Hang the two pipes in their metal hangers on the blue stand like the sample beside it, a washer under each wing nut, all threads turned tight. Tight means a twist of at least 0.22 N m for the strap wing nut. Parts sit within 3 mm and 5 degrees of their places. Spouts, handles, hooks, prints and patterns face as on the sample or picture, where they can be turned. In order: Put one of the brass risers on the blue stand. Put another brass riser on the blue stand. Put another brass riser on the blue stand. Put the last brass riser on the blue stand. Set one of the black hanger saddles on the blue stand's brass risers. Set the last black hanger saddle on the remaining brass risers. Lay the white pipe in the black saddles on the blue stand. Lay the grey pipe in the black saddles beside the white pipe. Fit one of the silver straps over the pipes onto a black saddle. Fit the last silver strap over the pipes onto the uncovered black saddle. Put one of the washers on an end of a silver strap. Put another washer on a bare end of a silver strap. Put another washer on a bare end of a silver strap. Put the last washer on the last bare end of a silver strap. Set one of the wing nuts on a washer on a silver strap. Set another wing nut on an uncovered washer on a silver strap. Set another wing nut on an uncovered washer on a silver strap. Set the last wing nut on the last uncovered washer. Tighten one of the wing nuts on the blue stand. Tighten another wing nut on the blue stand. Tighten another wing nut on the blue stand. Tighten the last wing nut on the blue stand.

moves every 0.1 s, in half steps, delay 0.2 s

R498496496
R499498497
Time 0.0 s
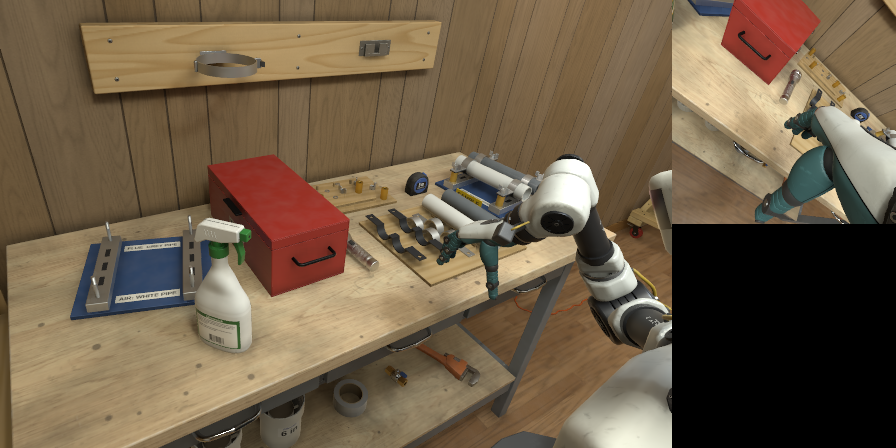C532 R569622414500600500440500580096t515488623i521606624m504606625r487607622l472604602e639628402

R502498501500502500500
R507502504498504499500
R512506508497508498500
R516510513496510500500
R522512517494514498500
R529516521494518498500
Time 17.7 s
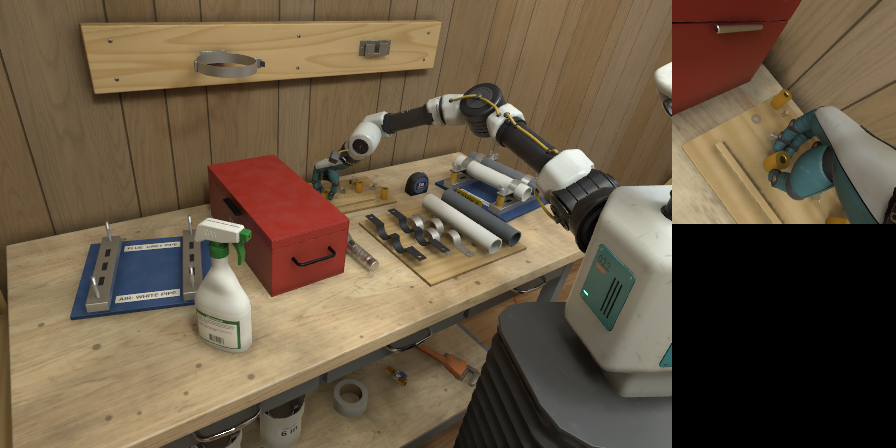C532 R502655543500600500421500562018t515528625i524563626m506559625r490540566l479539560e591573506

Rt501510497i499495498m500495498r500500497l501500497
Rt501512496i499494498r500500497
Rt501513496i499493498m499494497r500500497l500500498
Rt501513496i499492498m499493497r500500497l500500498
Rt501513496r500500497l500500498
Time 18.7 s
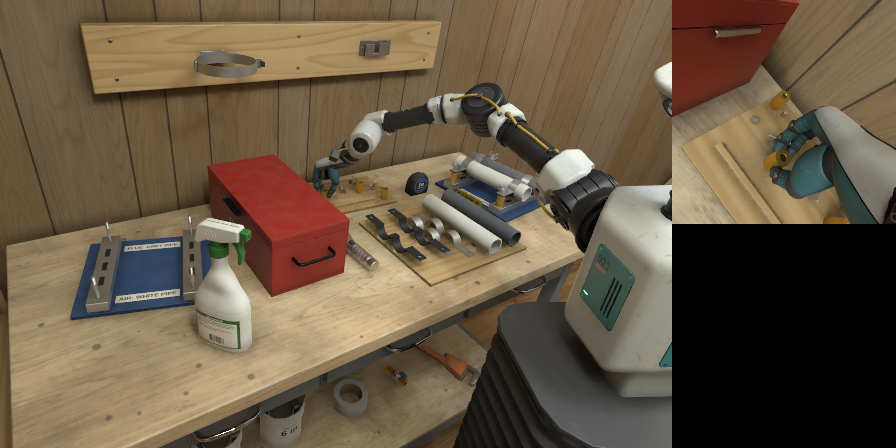C532 R502653543500600499421500562013t515532624i524561625m506558624r491540558l479540553e592573506

R507378438t502519493i498490496m500492496
R507382419501496498500r499501499
R507390404501496498500r500502499
R506398394500494500500t502518494i498489497
R507408390500494500500
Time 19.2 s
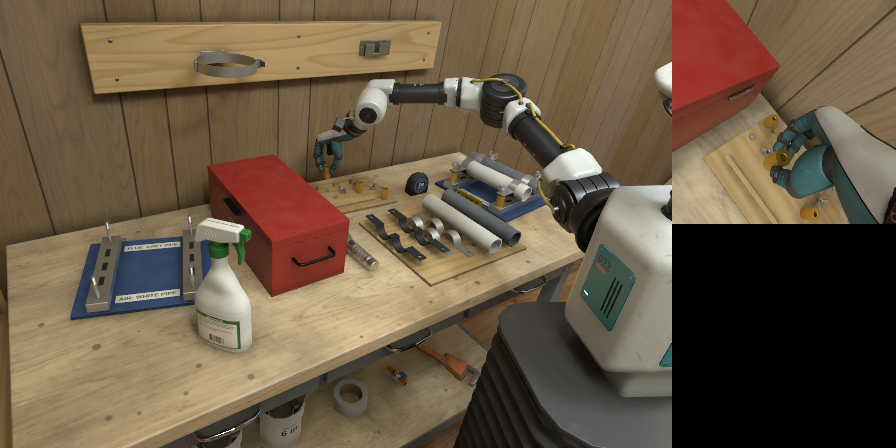C532 R502628532499600500420500561012t515533624i524561625m506558624r490541557l478542551e600566507

R506414383500494500500
R507422378498494499500
R507428378498494499500
R506438387500494500500
R504450405500496500500
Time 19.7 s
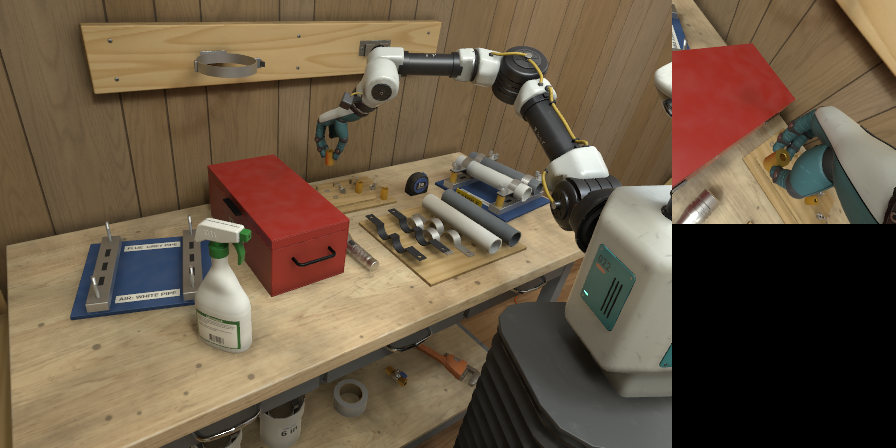C532 R503606506499600500418499557012t515532624i524561625m506558624r490543556l478542551e603549500

R503466428498496499500
R504478457
R503490481
hold
hold
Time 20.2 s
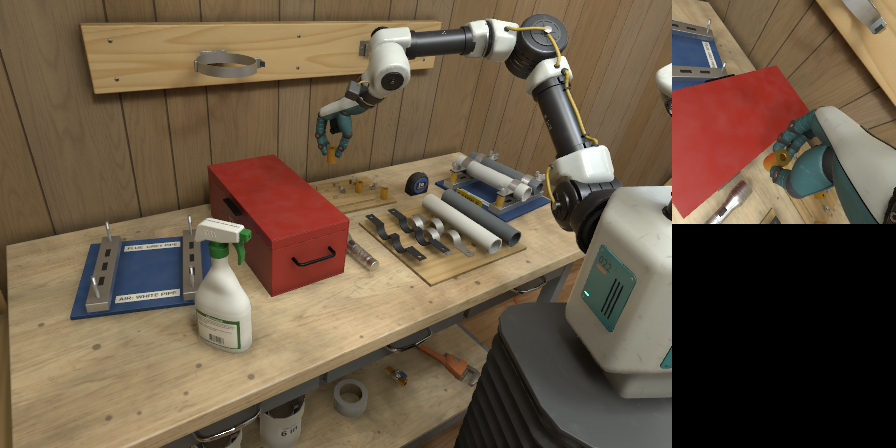C532 R504596485500600500416500554012t515532624i524561625m506558624r490543556l478542551e601534489

hold
hold
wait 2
R500496500
hold
R501496498
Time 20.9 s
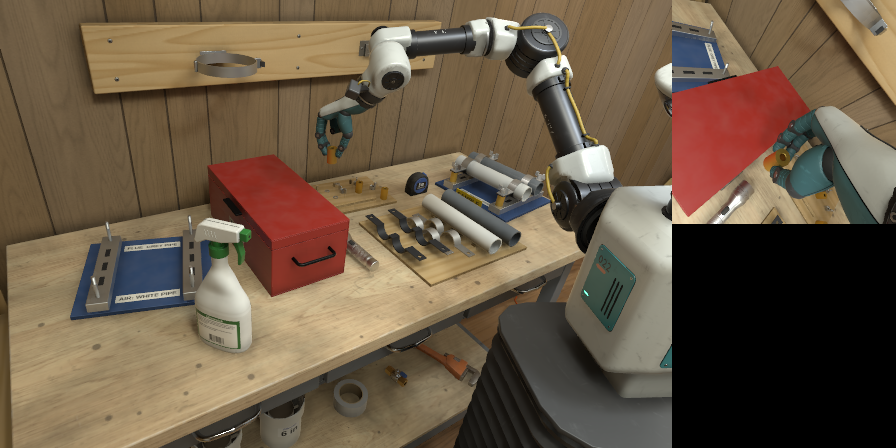C532 R504596484500600500416500554012t515532624i524561625m506558624r490543556l478542551e601534489

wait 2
B501501500
B505502501
B512504503
B519507505
B525509507
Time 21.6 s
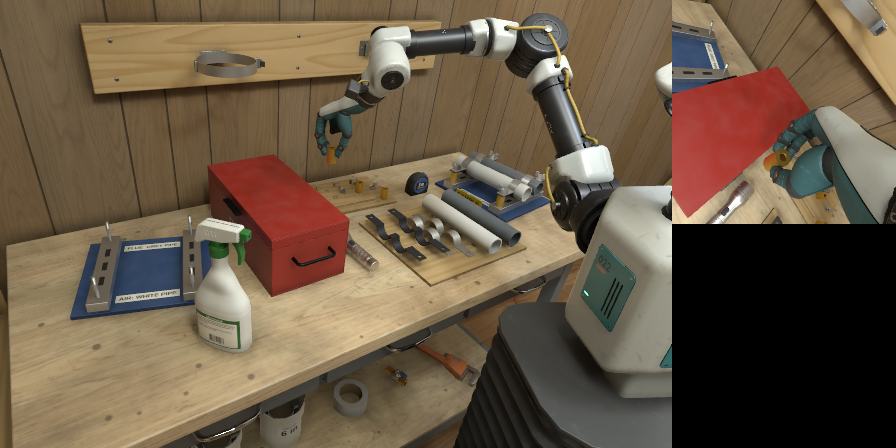C532 R503596484500600500416500554012t515532624i524561625m506558624r490543556l478542551e601534488

B530511508
B534513509
B539515510
B543516512
Rt501518494i498488495m500493497 B546517513
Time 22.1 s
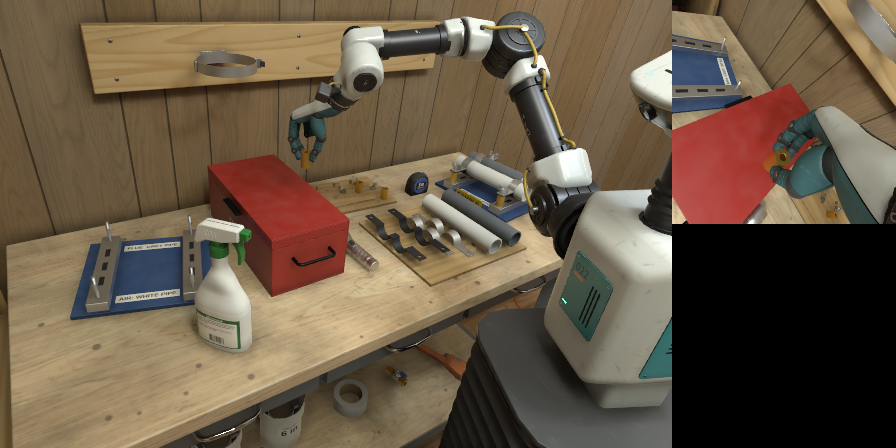C532 R488596475500600500414500552012t515532624i524561625m506558624r490543556l478542551e585534481

B549519513
B551520513
B552520514
B552519514
B551519514
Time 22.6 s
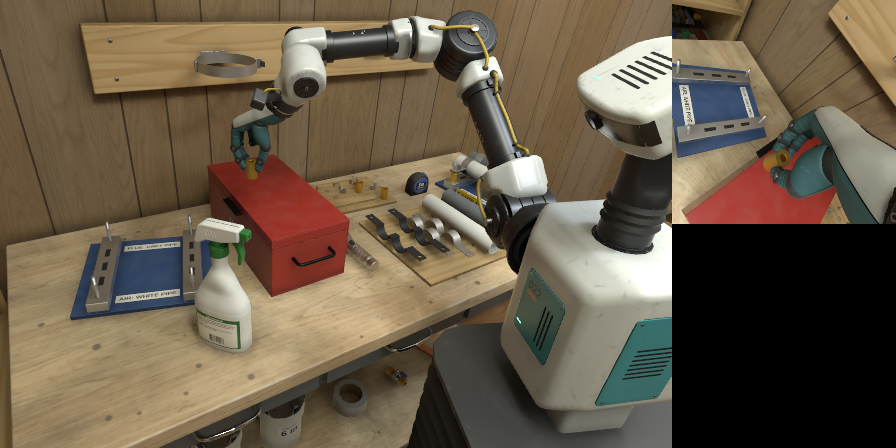C532 R460596456500600500412500548012t514532624i524560625m506558624r490543556l478542551e557534467

B549519514
B547518513
B545517512
B541515511
B537514510
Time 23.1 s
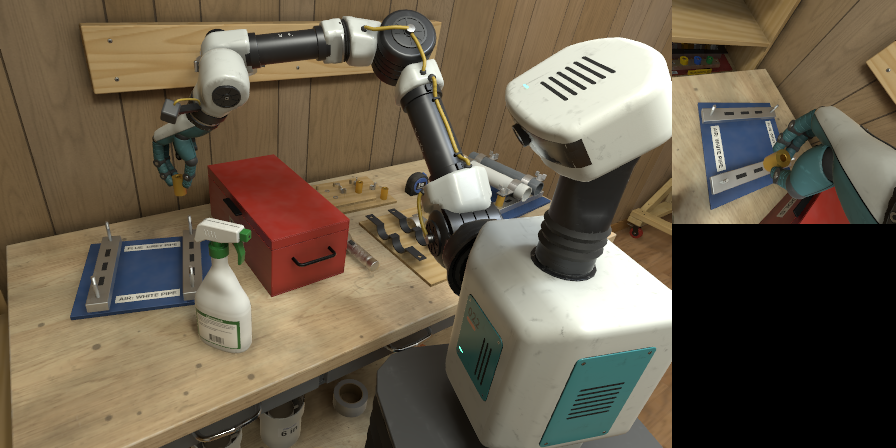C532 R431596435500600500410500543012t514532624i524560625m506558624r490543556l478542551e528534451

B533512509
B528511507
Rt503519493i498490496 B521508505
B515506504
B509503503
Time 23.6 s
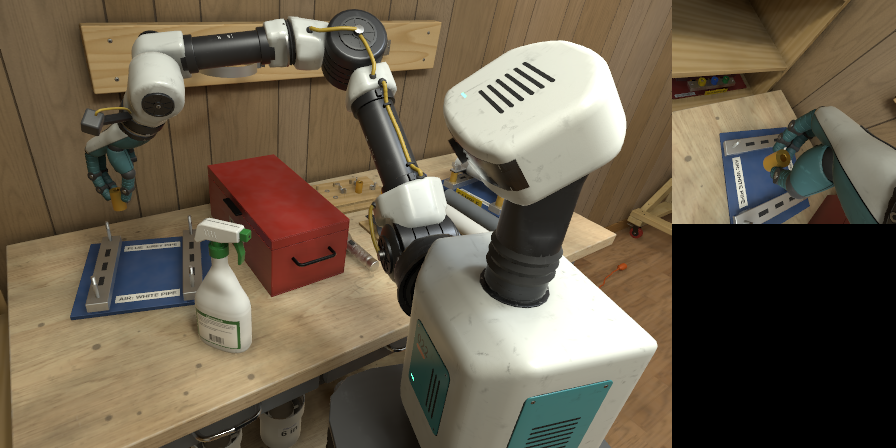C532 R411596419500600500408500540012t514532624i524560625m506558624r490543556l478542551e508534439

hold
hold
hold
hold
R499496494
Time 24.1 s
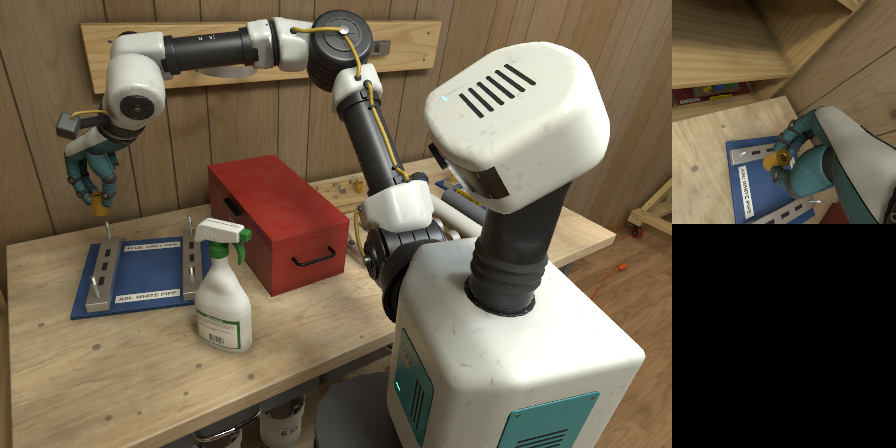C532 R407596415500600500408500539012t515532624i523561625m506558624r490543556l478542551e503534436

hold
hold
hold
hold
R492508502
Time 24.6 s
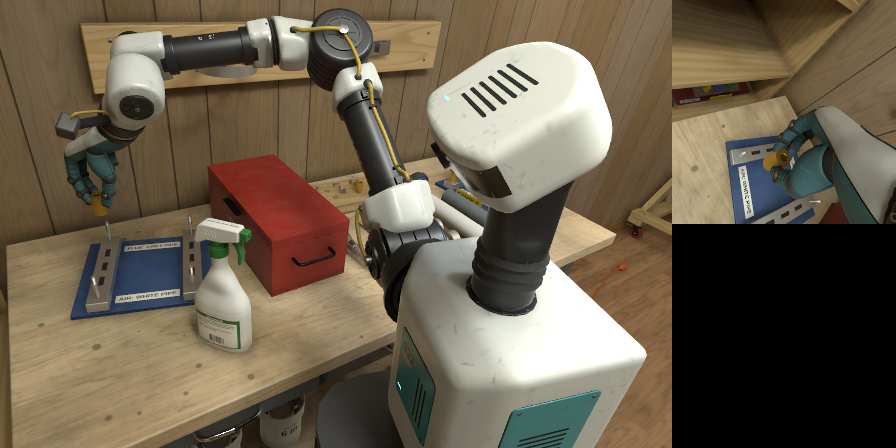C532 R407596415500600500408500539012t515532624i523561625m506558624r490543556l478542551e503534435

R481522504
R466546509
R456566512
R455588514
R459600512t503518494i498488496
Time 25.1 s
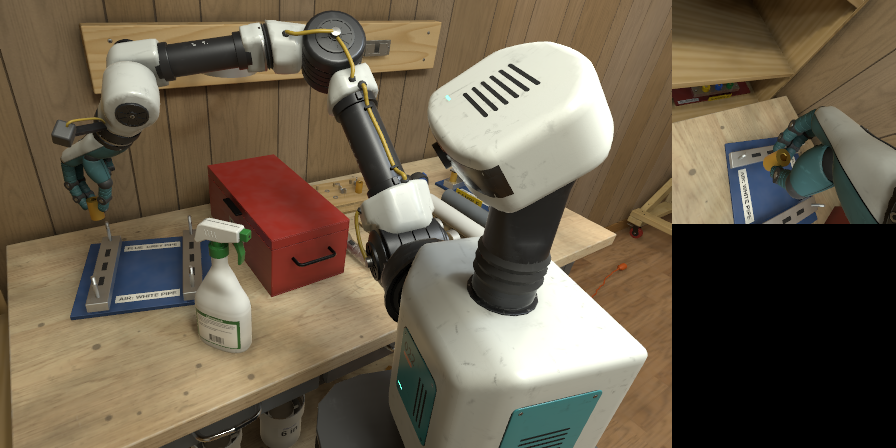C532 R403600416500600500408500539012t515532624i523561625m506558624r490543556l478542551e499535434

R471598508
R482588505
R492564502
R498542499
R501518498
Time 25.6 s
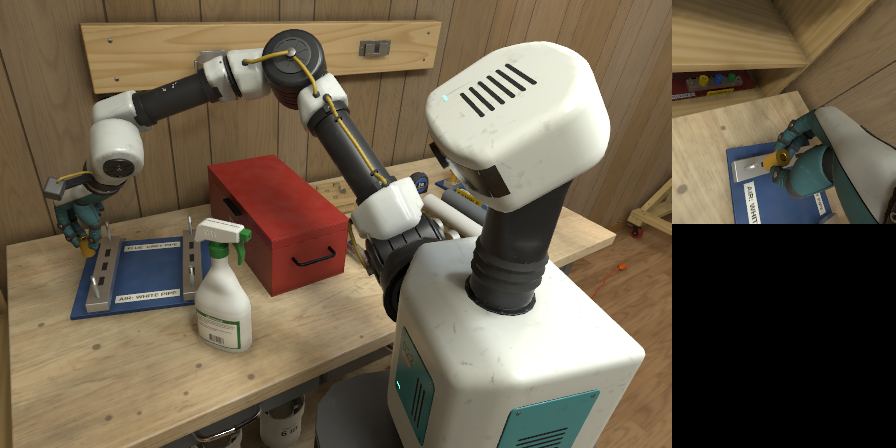C532 R394624419501600500408501539012t515532624i523561625m506558624r490543556l478542551e486542432

hold
hold
R503506499500500504500
R502518501498500506500
R502524501498500506500
